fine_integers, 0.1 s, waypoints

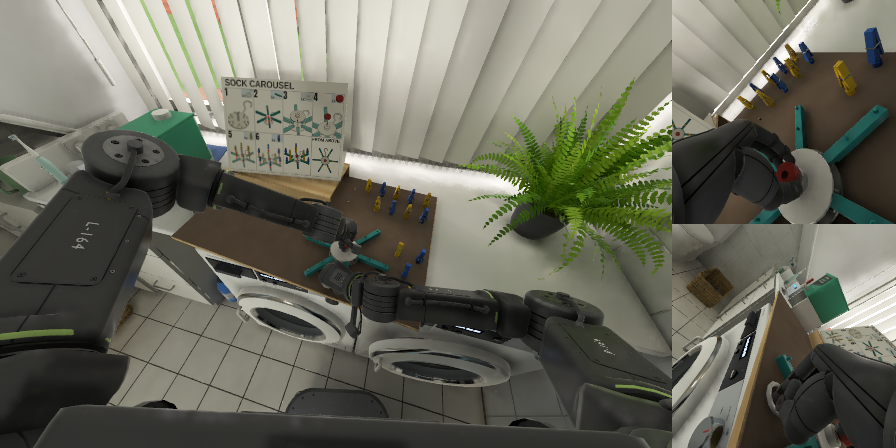R 400 30 24, 35 9 -93, 47 85 26, 0, tips 18 37 68, 15 38 104, 5 37 62, -9 34 56, -19 33 50. L 503 -11 61, -1 1 -100, -89 45 2, 18, tips 13 -24 104, 20 -53 105, 5 -56 104, -8 -33 50, -17 -33 46. Base. Head 2 49. Camera 131 3 580, 65 3 -76, 4 -100 0
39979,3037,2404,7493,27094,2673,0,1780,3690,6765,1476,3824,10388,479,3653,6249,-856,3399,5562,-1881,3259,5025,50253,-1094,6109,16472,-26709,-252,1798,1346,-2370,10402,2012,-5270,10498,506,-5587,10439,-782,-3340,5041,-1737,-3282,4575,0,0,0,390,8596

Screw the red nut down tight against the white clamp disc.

40035,2977,2446,7498,27100,2674,0,1737,3688,6703,1488,3951,10399,481,3653,6241,-858,3400,5554,-1849,3263,5062,50223,-983,6029,10026,-29734,-122,298,1461,-4251,9750,1813,-4391,10234,490,-4691,10107,-787,-3346,4931,-1725,-3280,4409,15,-10,5,338,8590
